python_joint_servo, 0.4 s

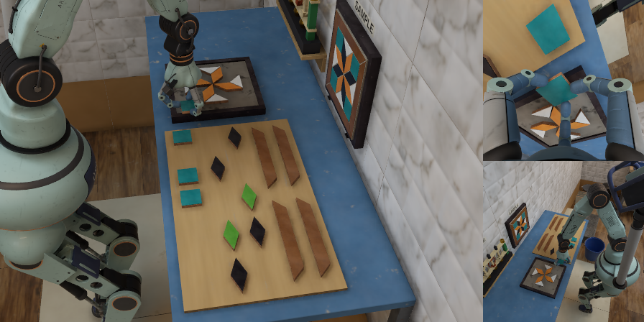R joints -22 19 132 -10 22 -89, 310 132 55, 0 -1 -100, -50 87 -1, 41, tips 0 -34 135, 17 10 128, -26 19 133. Torso joints 254. Base. Camera 249 -1085 1003, 13 71 -69, 99 -17 1
arm.servo_j([-0.381, 0.324, 2.296, -0.176, 0.382, -1.555])
arm.gripper.move(0.041)
arm.move_thumb(0.000, -0.034, 0.135)
arm.move_index(0.017, 0.010, 0.128)
arm.move_middle(-0.026, 0.019, 0.133)
torso.move(0.254)
base.move(0.000, 0.000, 0.000)

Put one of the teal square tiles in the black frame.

arm.servo_j([-0.510, 0.413, 2.172, -0.189, 0.424, -1.419])
arm.gripper.move(0.027)
arm.move_thumb(0.000, -0.025, 0.132)
arm.move_middle(-0.019, 0.006, 0.127)
